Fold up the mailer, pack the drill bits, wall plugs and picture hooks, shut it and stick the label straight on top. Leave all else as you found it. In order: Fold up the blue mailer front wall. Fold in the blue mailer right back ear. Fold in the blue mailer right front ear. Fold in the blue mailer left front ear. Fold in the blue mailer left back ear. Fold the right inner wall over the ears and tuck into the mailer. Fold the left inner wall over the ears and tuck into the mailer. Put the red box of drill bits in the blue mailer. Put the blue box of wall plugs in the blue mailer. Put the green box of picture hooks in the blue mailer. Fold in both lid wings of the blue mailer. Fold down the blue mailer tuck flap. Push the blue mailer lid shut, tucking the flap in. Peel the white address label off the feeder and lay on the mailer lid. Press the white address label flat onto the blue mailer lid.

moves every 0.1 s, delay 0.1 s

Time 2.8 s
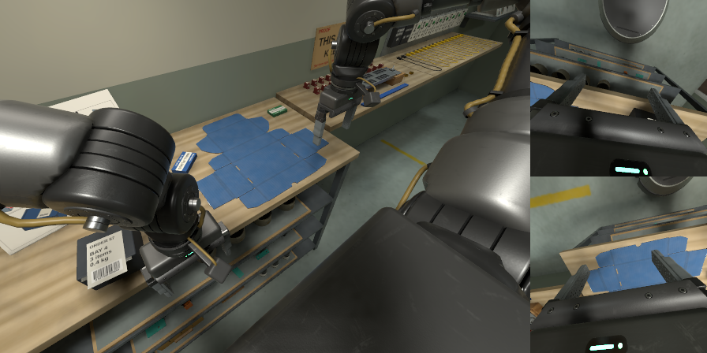C547 R543592373500600500421500439110e591503338 L465609289500600500421500439110e413511273 E462547

hold
R500497500 L500497500
R500491500e500491500 L500491500e500491500
R500482500e500482500 L500483500e500482500
R500475499e500476500 L500475499e500476499
R500473499e500475499 L500473499e499475498
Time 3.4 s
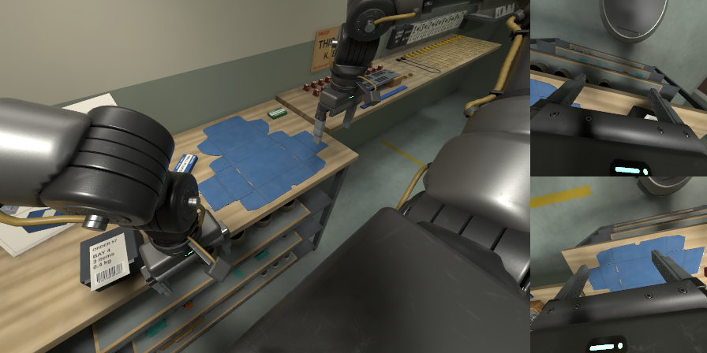C547 R543591373500600500421500439110e591504338 L466608289500600500421500439110e413512273 E462547

R500474499e500476499 L500474499e499476499
R500475500e500476499 L500476500e500476499
R499479500e500478500 L500479500e500478500
R499479500e500479501 L500479500e500479500
R500483499e500481502 L500483500e500482502
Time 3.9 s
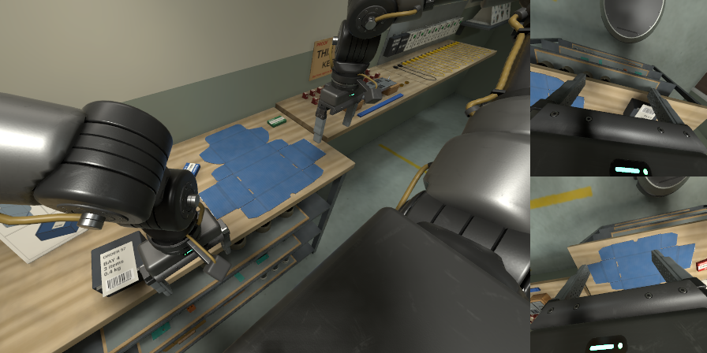C547 R543590373500600500421500439110e591503338 L466607289500600500421500439110e413511272 E462547

R500489499e500486502 L500490500e500488503
R500497500
hold
hold
hold
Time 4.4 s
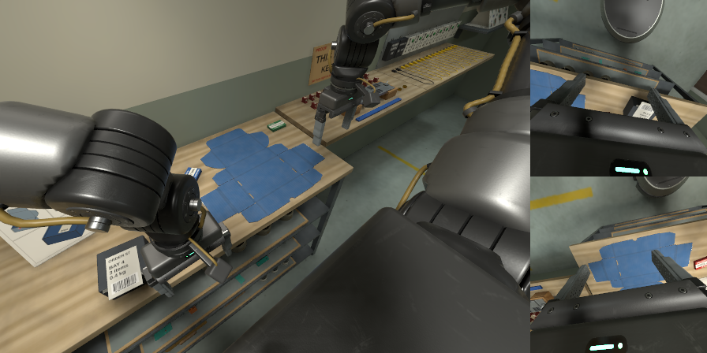C547 R543592373500600500421500439110e591503338 L466609289500600500421500439110e413511273 E462547

L499499499
B500500499
B500500495
B500500489
B500500481
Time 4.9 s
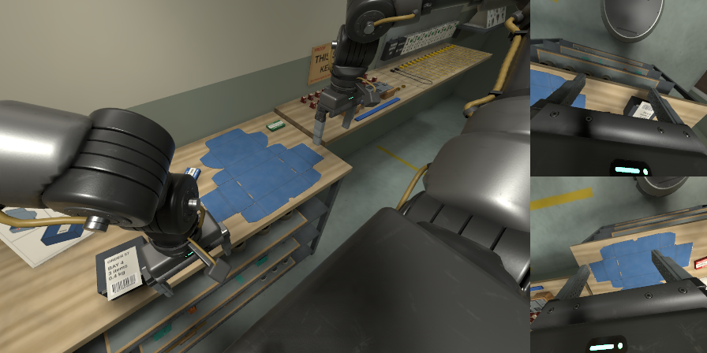C547 R543592373500600500421500439110e591503339 L465609289500600500421500439110e413511273 E462547

B500500473
R502500499 L502499500 B500500466
B500500460
B500500455
B500500449
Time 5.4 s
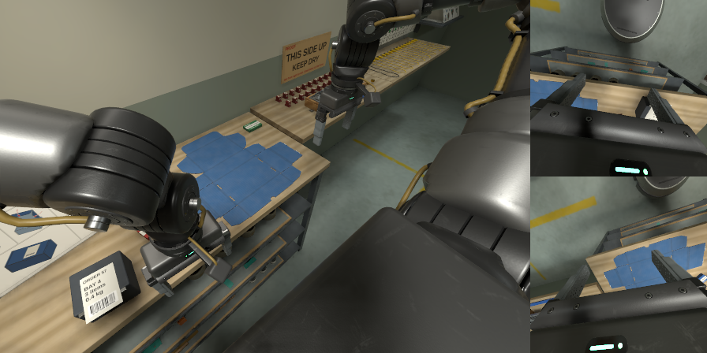C547 R543592373500600500421500439110e589503340 L466609289500600500421500439110e412511271 E462547

R501499499 B500500443
B500500437
B500500433
B500500428
R501500500 B500500426
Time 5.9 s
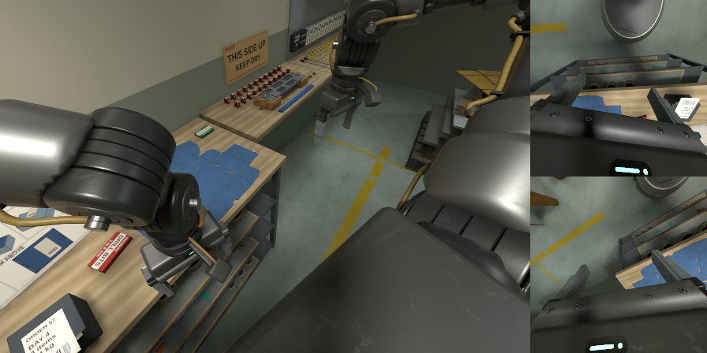C547 R544592372500600500421500439110e589503340 L466609289500600500421500439110e411511270 E462547

B500500422
B500500421
B500500418
B500500418
B500500417
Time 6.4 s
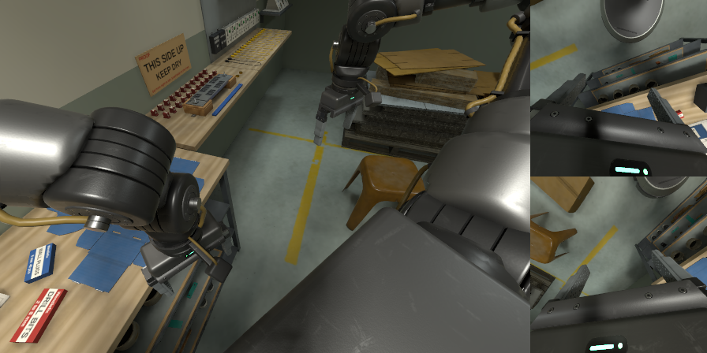C547 R544592373500600500421500439110e588503341 L466609289500600500421500439110e411511270 E462547

B500500418
B500500417
B500500418
B500500421
B500500424
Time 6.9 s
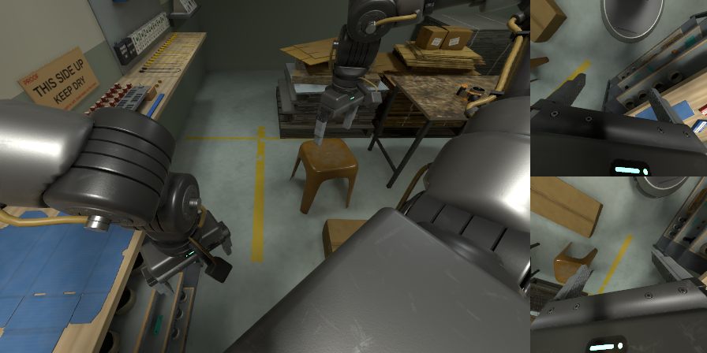C547 R544592373500600500421500439110e588503341 L466609289500600500421500439110e411511270 E462547

B500500428
B500500432
B500500435
B500500441
B500500445
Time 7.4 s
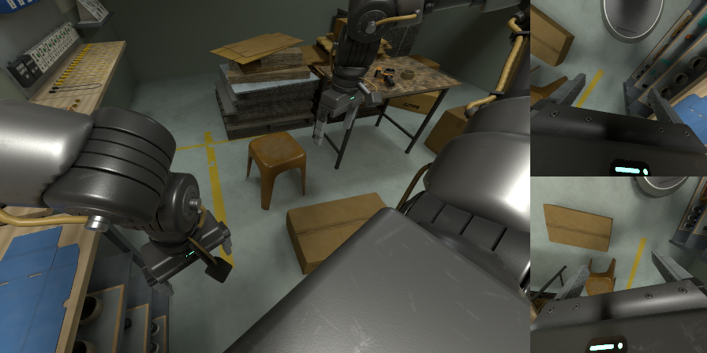C547 R544592373500600500421500439110e589503340 L466609289500600500421500439110e411511271 E462547

B500500452
B500500458
R498499499 B500500465
B500500471
R498500500 B500500478
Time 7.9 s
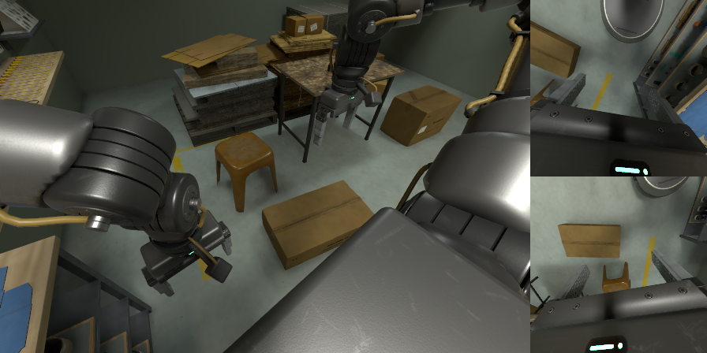C547 R543592373500600500421500439110e590503339 L466609289500600500421500439110e412511272 E462547

B500500486
R498500500 L499500499 B500500493
B503500498
B510500500
B519500501
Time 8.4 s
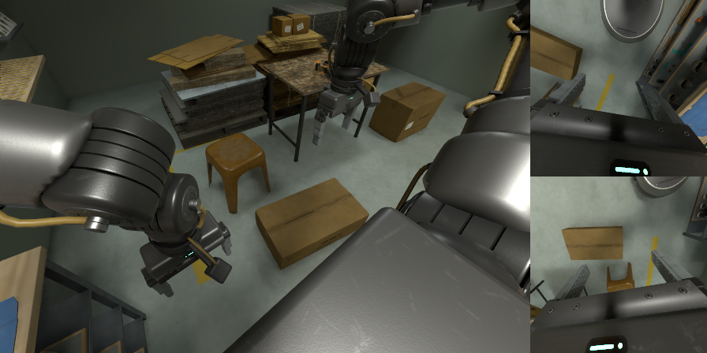C547 R543592373500600500421500439110e591503339 L465608289500600500421500439110e413511273 E462547

B528500501
R498501504 B538500501
B546500500
L498501502 B552500500
B558500500
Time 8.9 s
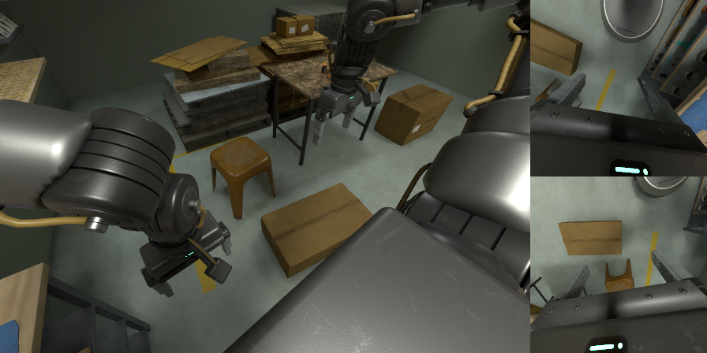C547 R543592373500600500421500439110e593503336 L465609289500600500421500439110e414511271 E462547

B563500500
B566500500
B567500500
B569500500
B568500500
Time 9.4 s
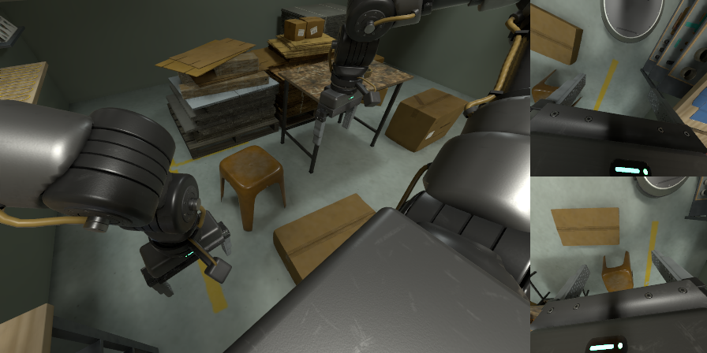C547 R543592373500600500421500439110e594503335 L465609289500600500421500439110e415511270 E462547

B565500500
B561500501
B557500501
B550500500
B543500500
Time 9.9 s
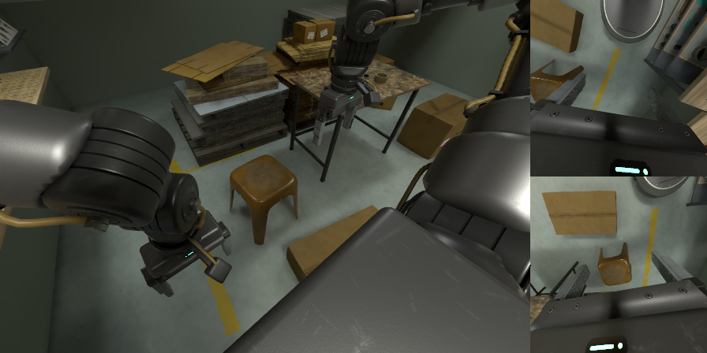C547 R543592373500600500421500439110e593503336 L466609289500600500421500439110e415511270 E462547

B534500500
B525500500
B516500500
B507500500
B501500503
